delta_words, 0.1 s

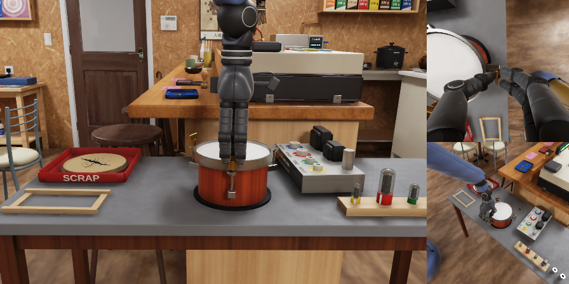R 44 220 712, 0 100 1, -12 1 -99, 10, tips 0 -18 176, 15 14 178, -15 14 178. Base. Camera 369, 0 27 96, 100 -1 0

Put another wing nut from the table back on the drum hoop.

R right 0 open 23t500489500i500513500m500512500 B500500500
